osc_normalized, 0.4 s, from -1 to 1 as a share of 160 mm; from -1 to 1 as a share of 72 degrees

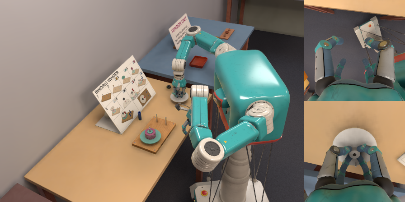R 296 -315 41, 0 0 -100, 55 -83 0, 20, tips 0 -17 123, 17 0 123, 0 17 123, -16 0 123. L 291 170 209, 8 -3 -100, 30 -95 5, 69, tips 0 41 123, 41 0 123, 0 -41 123, -41 0 123. Base. Camera 481 1189 1216, -1 -78 -62, -100 7 -7

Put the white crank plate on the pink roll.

[0.240, 0.391, 0.214, 0.000, -0.002, -0.082, 0.92, 0.000, 0.017, -0.010, -0.022, 0.000, -0.012, 0.000, -0.027, -0.017, 0.023, 0.000, -0.017, 0.000, 0.000, 0.000, 0.000, 0.000, 0.000, -0.11, 0.000, 0.000, 0.000, 0.000, 0.000, 0.000, 0.000, 0.000, 0.000, 0.000, 0.000, 0.000, 0.000, 0.000, 0.000]
